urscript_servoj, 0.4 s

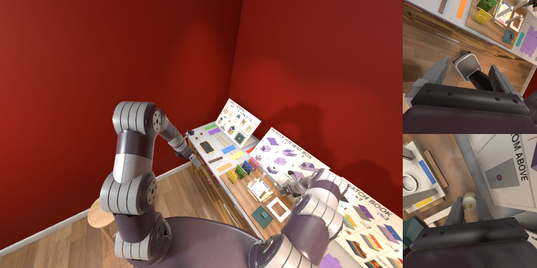R joints 39 84 2 66 27 24 92, 477 -468 61, 20 8 -98, 42 -91 1, 30. L joints 6 21 18 109 41 39 101, 430 134 345, 5 -41 -91, -63 -72 29, 94. Torso joints 889. Base. Camera 23 13 968, 70 13 -71, 18 -98 0
servoj([0.6742, 1.4678, 0.0422, 1.1463, 0.4768, 0.4228, 1.6074]) # right
rq_move(172) # right
servoj([0.1073, 0.3751, 0.3167, 1.8945, 0.7216, 0.6816, 1.7664]) # left
rq_move(0) # left
set_torso([0.889])
set_base([0.000, 0.000, 0.0000])

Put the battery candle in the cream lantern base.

servoj([0.6717, 1.3377, 0.0591, 1.2544, 0.4675, 0.4241, 1.5921]) # right
rq_move(255) # right
servoj([0.1081, 0.3743, 0.3172, 1.8954, 0.7222, 0.6815, 1.7648]) # left
set_base([0.000, 0.000, 0.0004])
